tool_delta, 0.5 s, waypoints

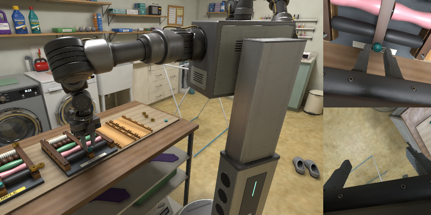R 380 129 1166, 0 100 0, -93 0 -36, 110. L -308 490 715, 0 100 0, 66 0 75, 28. Base. Camera 582, 0 40 92, 100 -1 0

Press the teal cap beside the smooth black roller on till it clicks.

R500500500 L500500501500500500472 B500500500
